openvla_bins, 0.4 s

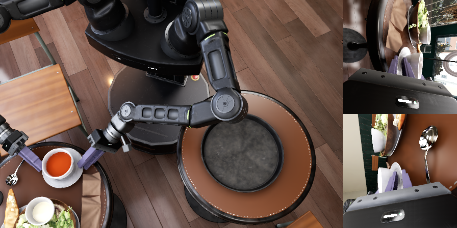R -464 186 1119, 69 71 17, -55 35 76, 16. L -310 180 1123, -68 70 21, -55 -30 -78, 16. Camera 1124, 0 -39 -92

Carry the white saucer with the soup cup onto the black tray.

134 132 129 128 128 128 37 122 132 129 128 127 128 36
